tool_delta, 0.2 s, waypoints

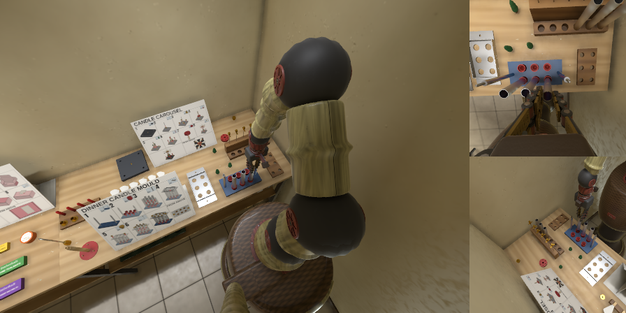R 95 849 431, 0 100 1, 90 0 43, 22. Base. Camera 1853, 0 87 50, 100 0 0

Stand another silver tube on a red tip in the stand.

R502499503500500500491
